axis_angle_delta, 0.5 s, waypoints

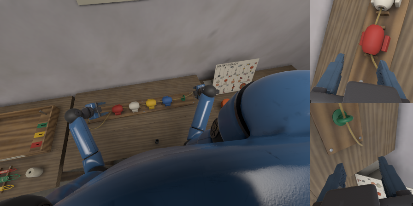R 438 -490 156, 50 -25 -83, 84 -10 54, 60. L 551 173 153, 45 -46 -77, -85 5 -52, 60. Base. Camera 91 -24 855, 46 -18 -87, -36 -93 0

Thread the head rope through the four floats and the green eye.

right position: 0.1 0.0 0.0; rotation: -0.22 0.97 -0.07 0.1
left position: -0.3 0.0 0.5; rotation: -0.13 -0.99 0.01 3.2
base: 0.0 0.0 0.0
